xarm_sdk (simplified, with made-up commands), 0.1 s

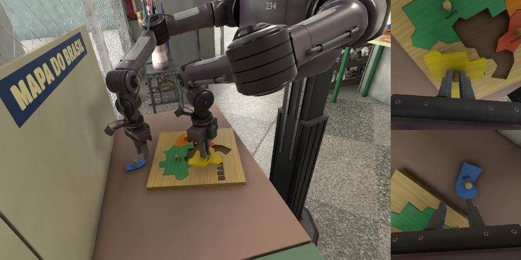R 540 -149 881, -1 0 -100, 30 -95 0, 36. L 353 -1 902, 0 1 -100, -89 -45 0, 12. Base. Camera 614 534 1382, -34 -77 -54, -89 45 -9
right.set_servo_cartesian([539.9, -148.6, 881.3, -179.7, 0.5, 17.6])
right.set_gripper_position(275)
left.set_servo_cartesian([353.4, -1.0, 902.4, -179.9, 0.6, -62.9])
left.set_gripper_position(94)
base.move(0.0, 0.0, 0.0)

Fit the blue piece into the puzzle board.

right.set_servo_cartesian([565.4, -162.4, 878.2, -180.0, 0.4, 17.6])
left.set_servo_cartesian([345.6, -57.6, 894.7, -180.3, 0.1, -52.4])
left.set_gripper_position(3)
base.move(-0.1, 0.1, 0.0)
